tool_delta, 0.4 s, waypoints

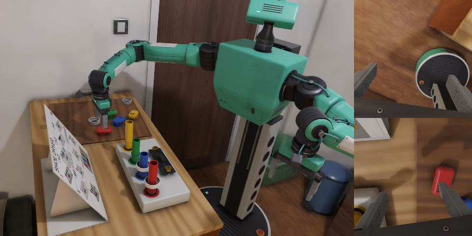R -274 705 1154, 1 100 1, -51 -1 86, 80. L 393 553 646, 1 100 0, -70 0 71, 110. Base. Camera 833, 5 49 87, 99 -11 0

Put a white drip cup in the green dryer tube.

R485657540500500501500 L500500500 B500500500
